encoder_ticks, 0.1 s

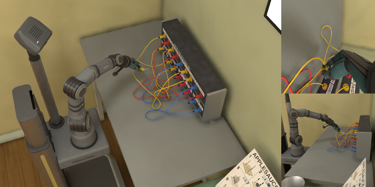R joints -67 -7 -31 116 -33 23 -30, 464 210 89, 64 -34 -69, 33 93 -15, 3, tips 12 28 104, 13 49 105, 6 37 54. Torso joints 389. Base. Camera 9 -1135 1580, 20 61 -77, 94 -34 -2
1291,1973,1696,3373,1670,2311,1706,3,12,28,104,13,49,105,6,37,54,389,0,0,2048

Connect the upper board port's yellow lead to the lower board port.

1239,2033,1626,3309,1921,2285,1418,0,14,41,100,15,35,100,6,37,53,389,0,0,2048
